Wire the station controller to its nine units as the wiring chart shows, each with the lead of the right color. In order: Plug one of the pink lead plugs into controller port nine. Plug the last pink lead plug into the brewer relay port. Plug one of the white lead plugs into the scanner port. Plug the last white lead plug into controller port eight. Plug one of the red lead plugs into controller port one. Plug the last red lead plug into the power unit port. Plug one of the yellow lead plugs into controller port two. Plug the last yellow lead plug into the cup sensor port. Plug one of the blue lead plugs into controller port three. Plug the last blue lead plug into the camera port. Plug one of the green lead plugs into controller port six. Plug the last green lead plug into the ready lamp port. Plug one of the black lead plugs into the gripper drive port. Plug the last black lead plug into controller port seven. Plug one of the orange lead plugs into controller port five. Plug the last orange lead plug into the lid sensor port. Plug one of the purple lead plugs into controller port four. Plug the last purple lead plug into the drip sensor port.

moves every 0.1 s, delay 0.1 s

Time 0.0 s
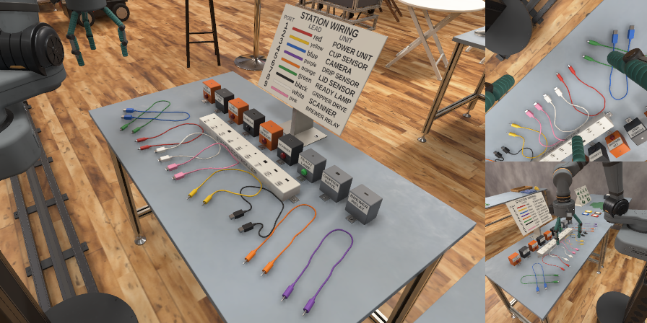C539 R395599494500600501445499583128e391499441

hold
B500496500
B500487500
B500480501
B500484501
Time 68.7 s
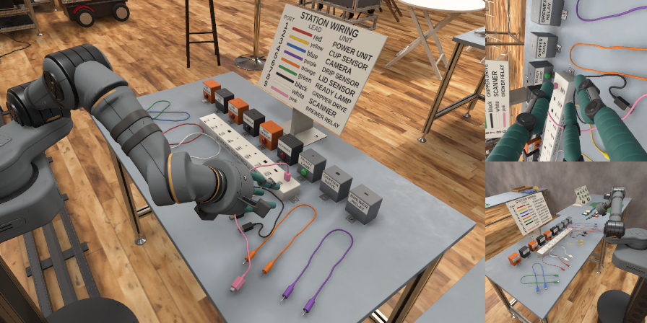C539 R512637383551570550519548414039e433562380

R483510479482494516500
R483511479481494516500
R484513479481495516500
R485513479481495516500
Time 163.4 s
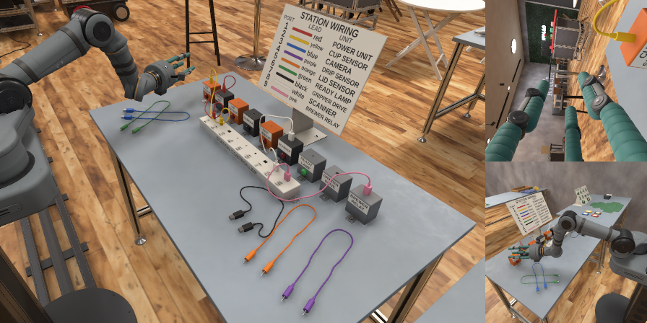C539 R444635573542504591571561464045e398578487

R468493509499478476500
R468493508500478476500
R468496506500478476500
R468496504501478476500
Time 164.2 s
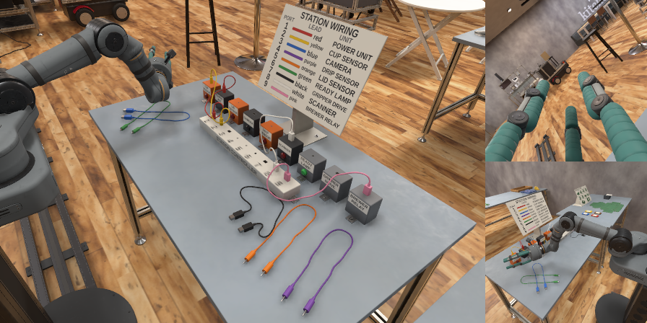C539 R416630579481498598598494519045e408583483

R470500495504479474500
R472502493506479474500
R472503492507478474500
R475504491507479475500
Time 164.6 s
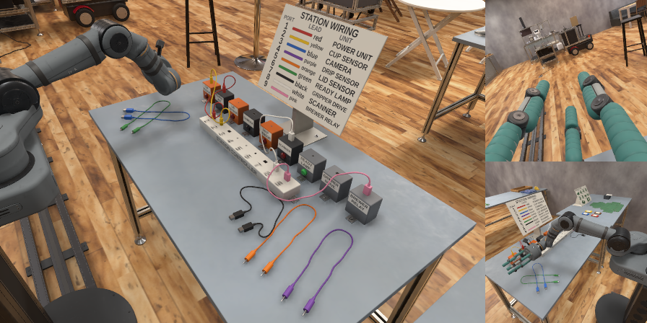C539 R403630577452506588578456545045e410584484

R476504490507479475500
R478504489507478475500
R480505488508478476500
R483506487509478476500
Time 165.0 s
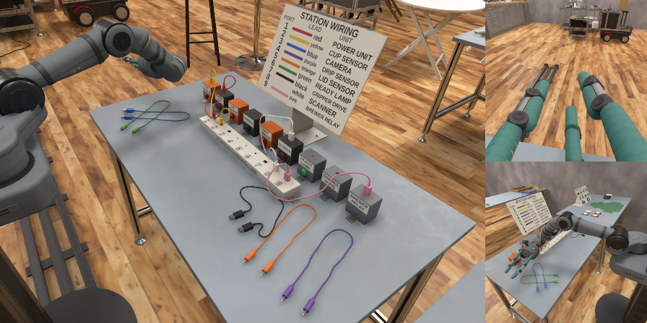C539 R392632572430523568532426559045e411583486

R485507487509478477500e497501507
R487507487509477477500e495501507
R489507486509477477500
R492507485509477477500
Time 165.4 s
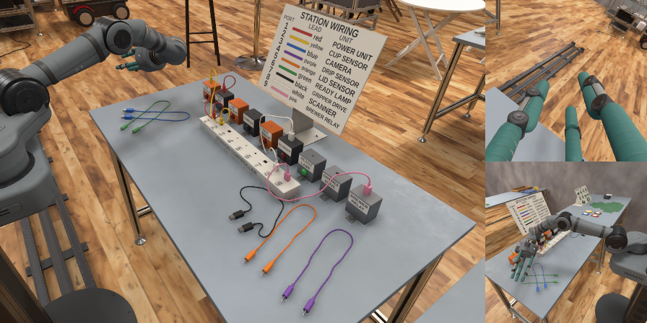C539 R386635567422539549491415552045e410583489

R495508486509476478500
R496509487508475478500
R499511488508476479500
R501510488508476479500
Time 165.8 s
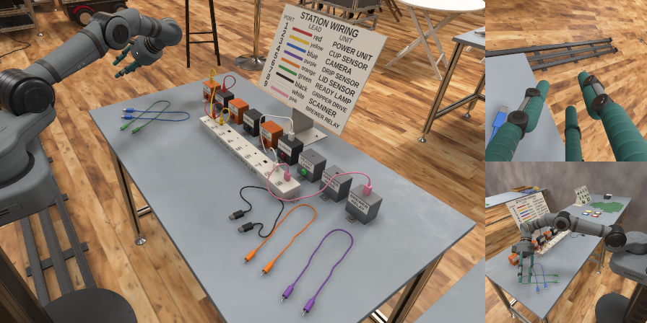C539 R383639561426561528446421530045e407581492

R503510488507475479500
R505511490506475479500
R507512491506475479500
R508511491506475480500
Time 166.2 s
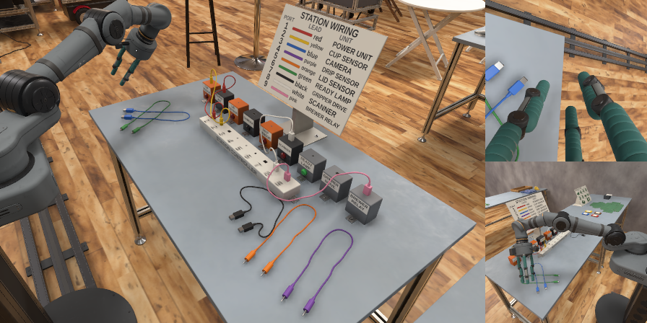C539 R384643556442580511419442496045e402579495

R508511490505475480500
R510512491505476479500
R510511493505477481500
R509509494504479483500e475484499
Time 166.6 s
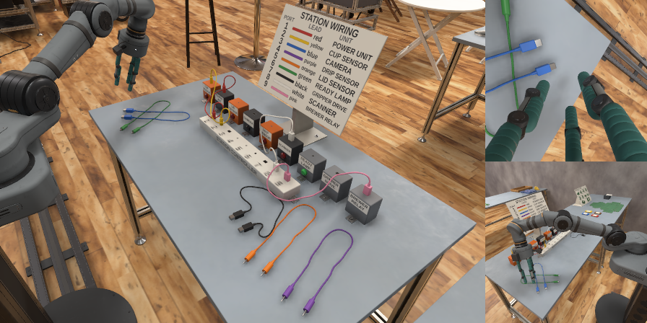C539 R389649552470595501414473457045e392570496

R508507495503484486500
R505505497502489490500
R503503498501494495500
R502501499500498498500
